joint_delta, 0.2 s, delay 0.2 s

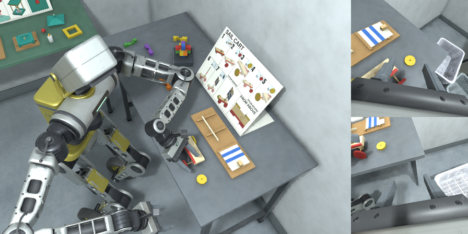R joints 83 79 -98 118 -91 33 -10, 459 -241 65, 50 50 -71, 71 -70 0, 65. L joints 74 18 -86 114 -153 93 84, 478 -11 97, 75 -8 -66, -12 -99 -2, 65. Torso joints 335. Base. Camera 614 -569 1186, -20 55 -81, 94 35 0

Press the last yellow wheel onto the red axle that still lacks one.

R500500500501498500502500 L540377439380518602670500 B500500500
